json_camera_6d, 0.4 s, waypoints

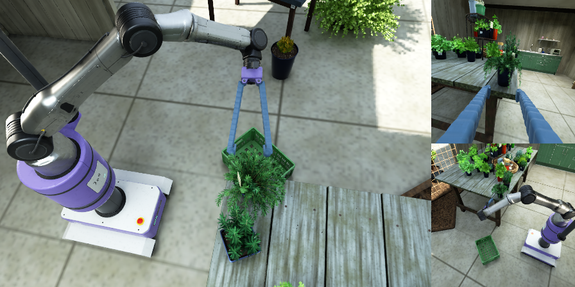R 124 26 1054, -4 100 -7, -99 -3 10, 101. Camera 1888, -8 -48 -87
{"arm": {"position": [0.124, 0.026, 1.054], "rotation": [-0.093, -0.073, -0.993, -0.995, -0.029, 0.096], "gripper": 0.101}}

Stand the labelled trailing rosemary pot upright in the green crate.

{"arm": {"position": [0.118, 0.091, 1.030], "rotation": [-0.101, -0.041, -0.994, -0.994, -0.049, 0.103], "gripper": 0.101}}
